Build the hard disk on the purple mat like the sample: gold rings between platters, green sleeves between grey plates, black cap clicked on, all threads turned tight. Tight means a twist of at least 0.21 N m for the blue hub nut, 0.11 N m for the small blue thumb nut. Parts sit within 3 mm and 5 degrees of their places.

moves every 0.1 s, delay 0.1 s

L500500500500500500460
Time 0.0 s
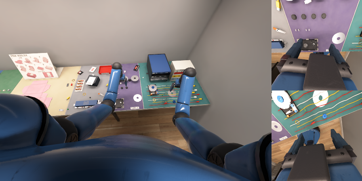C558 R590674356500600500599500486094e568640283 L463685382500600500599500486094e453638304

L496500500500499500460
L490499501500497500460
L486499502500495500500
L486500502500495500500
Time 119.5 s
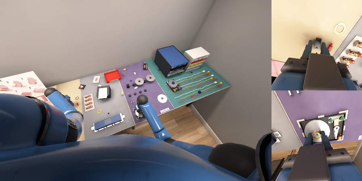C558 R510699318500600500593500536031e548653249 L345702334500600500589500547033e407638285

hold
R500501501 L503503499
R501503501 L505506499
R501504500 L504506499
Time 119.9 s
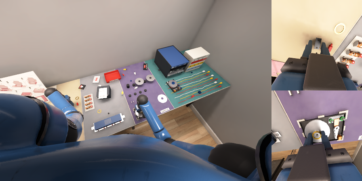C558 R510700318500600500593500536031e548653249 L346703334500600500589500546033e408638284

R500506500 L502504500
R500507500 L500503500
R500506500 L500503500
R500504500
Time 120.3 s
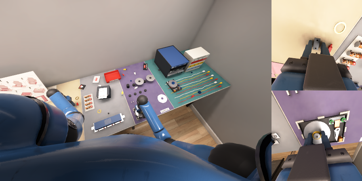C558 R510702319500600500593500536031e548653249 L346705334500600500589500546033e408638284

hold
hold
L500499500501500500478
hold
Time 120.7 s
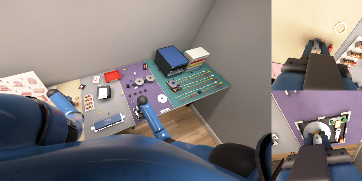C558 R511703319500600500593500536031e548653249 L346705334500600500589500546033e408639284

L500500500500500500500
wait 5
R500500500500500500510
R500500500500500500506
hold
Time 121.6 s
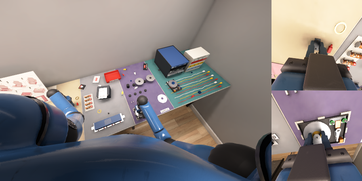C558 R511703319500600500593500536031e548653249 L346705334500600500589500546020e408639284

hold
hold
hold
R500496500 L500494500
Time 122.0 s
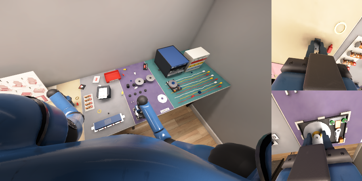C558 R510703319500600500593500536037e548653249 L346705334500600500589500547020e408639284

R500488500 L501484500
R501482500 L509474500500503500500
R503480501 L524468499500508500500
R513480505500502500500 L539472499500511500500
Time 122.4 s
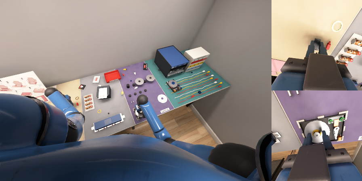C558 R511697319500600500593500536037e548652249 L349697334500600500590500543020e413641282

R529482512500507500500 L550483500500514499500
R541487517500510500540 L554493500499515499500
R545493520500511500540 L556498500499515500500
R547497520500512499540 L556500500500515500500
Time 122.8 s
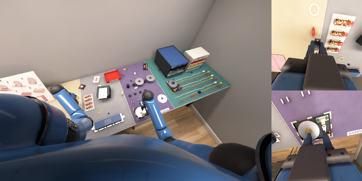C558 R522691323500600500596500528037e549652251 L367691334500600500596500527020e423646278

R547499520500512499540 L555501500500515499500
R547500520500512499538 L555501499500515499500
R547500520500512499500 L555500500500515499500
R548500520501512500500 L555500500500515499500
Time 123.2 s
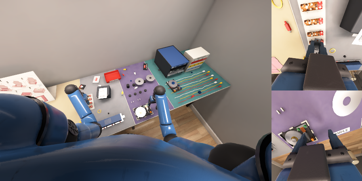C558 R542690332500600500600500510077e552652255 L392691334500600500600500504020e436651270

R548500521501512500500 L555500500500515500500
R547500521500511499500 L556500500500515500500
R546500520500511499500 L556500500500515499500
R541500517500510499500 L555501500500515499500
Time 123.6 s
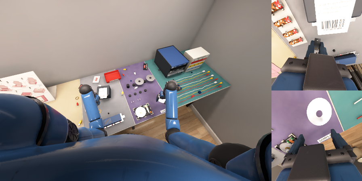C558 R563690341500600500600500492094e556650263 L416691334499600500598501482020e444653262

R531499513500508499500 L554500500500515499500
R519499509500505499500 L555500500500515499500
R508500504 L555500500500515499500
R502500501501501500500 L555500500500515499500
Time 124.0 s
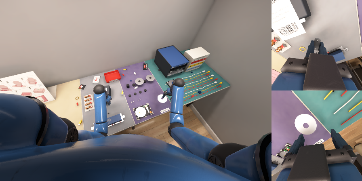C558 R577690347500600500598500480094e561647270 L440691333499600500592500460020e447653257

L555500500500515499500
L556500500500515499500
L556500501500515499500
L556500501500515499500
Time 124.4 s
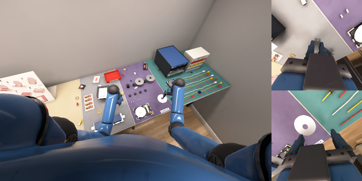C558 R578690347500600500598500479094e561647270 L464691333500600500580500440020e448653258

L556500501500515499500
L555500501500515499500
L555500501500515499500
L556500501500515499500
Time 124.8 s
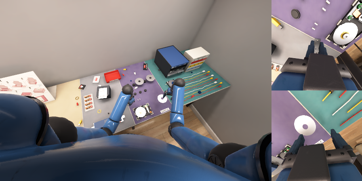C558 R578690347500600500598500479094e561647270 L491691333500600500562500422020e455652266

L557500501500515500500
L555503501500515500500
L551508501500514499500
L539512501500511499500
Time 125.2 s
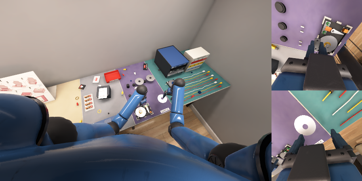C558 R578690347500600500598500479094e561647270 L512692333499600500545500411020e463650273

L522514500
L508512500
R499499499 L502506501500500499500
hold
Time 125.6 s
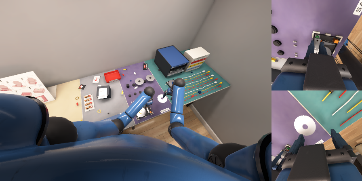C558 R578691347500600500598500479094e561647270 L523697333500600500536500407020e469648275

L500499500
hold
hold
hold
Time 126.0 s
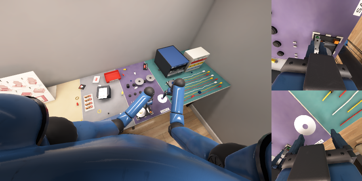C558 R578690347500600500598500479094e561647270 L523697333500600500536500407020e469648276

hold
L500501500
L500502500
L500504500
L500506500
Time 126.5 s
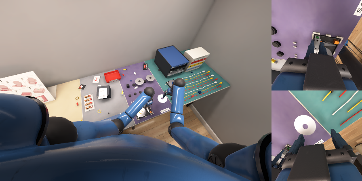C558 R578690347500600500598500479094e561647270 L524698333500600500536500407020e469648276

L500506500
L500506500
hold
hold
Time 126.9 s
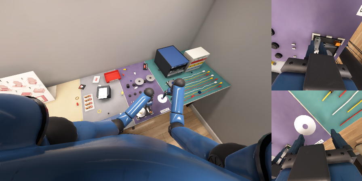C558 R578690347500600500598500479094e561647270 L523701333500600500536500407020e469648275

hold
hold
L500500499500500500510
L500500499500500500504
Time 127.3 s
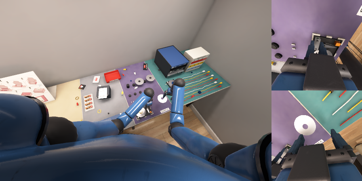C558 R578690347500600500598500479094e561647270 L523701333500600500536500407020e468648275

R498500503 L500495500
R494499508 L500488500
R489504515500499500500 L494482499
R483514522 L482479497500499501500
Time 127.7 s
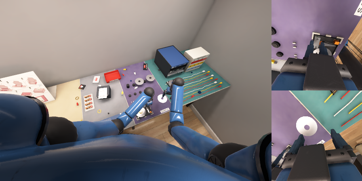C558 R575691351500600500598500480094e560646273 L523696333500600500536500407024e468648275

R481520525500499500500 L468482495500498501523
R483522522 L456489494500497500500
R488519516 L449495492500496500500
R494515508 L446498491500496500500
